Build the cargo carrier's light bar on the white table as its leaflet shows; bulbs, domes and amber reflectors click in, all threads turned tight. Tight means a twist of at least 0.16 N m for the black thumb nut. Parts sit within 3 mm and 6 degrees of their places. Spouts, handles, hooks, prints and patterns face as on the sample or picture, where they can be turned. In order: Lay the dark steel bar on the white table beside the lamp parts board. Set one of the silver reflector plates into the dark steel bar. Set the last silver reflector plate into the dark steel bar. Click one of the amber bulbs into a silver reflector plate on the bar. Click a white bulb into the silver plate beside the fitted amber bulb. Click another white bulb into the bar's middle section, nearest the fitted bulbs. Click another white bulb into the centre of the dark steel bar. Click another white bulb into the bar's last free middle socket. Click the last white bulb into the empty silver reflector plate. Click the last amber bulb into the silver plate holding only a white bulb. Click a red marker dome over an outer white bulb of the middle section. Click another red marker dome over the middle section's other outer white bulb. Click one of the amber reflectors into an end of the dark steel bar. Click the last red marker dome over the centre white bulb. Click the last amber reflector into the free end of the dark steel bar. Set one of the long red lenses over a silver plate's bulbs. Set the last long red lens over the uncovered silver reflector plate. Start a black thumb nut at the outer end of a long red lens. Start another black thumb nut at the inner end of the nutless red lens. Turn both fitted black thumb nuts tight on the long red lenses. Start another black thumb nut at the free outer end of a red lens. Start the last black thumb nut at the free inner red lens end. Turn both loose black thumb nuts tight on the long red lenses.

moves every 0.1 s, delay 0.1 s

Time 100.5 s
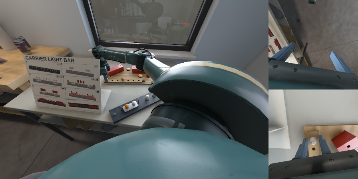C546 R444611385499600499482501598022e512554351 L374551255501600500438500422110e388506182 E448546

hold
hold
hold
R500500500500500500492
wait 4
R500491500
R501482500
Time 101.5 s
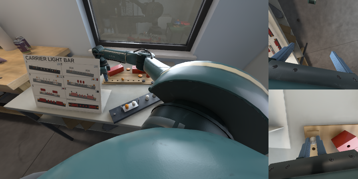C546 R444610385499600499482501598019e512554351 L374551255501600500438500422110e388506182 E448546

R505473500
R512470499
R524470499500499500500
R535473499500497500500
